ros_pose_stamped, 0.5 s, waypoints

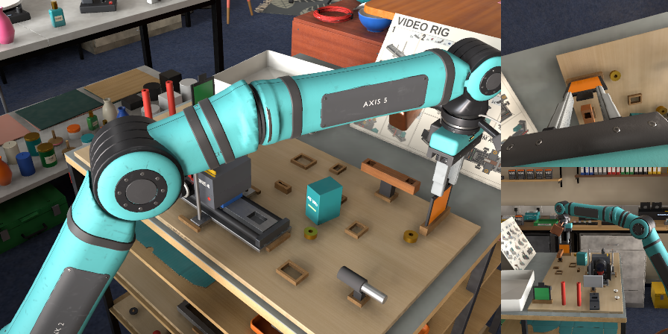R 673 -601 111, 0 0 -100, -95 30 0, 41. Base. Camera -151 -637 665, 73 39 -57, 47 -88 -1
pose: {position: {x: 0.6732, y: -0.6006, z: 0.1110}, orientation: {x: -0.592, y: 0.806, z: 0.002, w: 0.001}}
gripper: {position: 0.0410}
base: {forward: 0.0000, left: 0.0000, turn_left: 0.000}

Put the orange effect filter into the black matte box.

pose: {position: {x: 0.6725, y: -0.6005, z: 0.1103}, orientation: {x: -0.592, y: 0.806, z: 0.002, w: 0.001}}
gripper: {position: 0.0010}
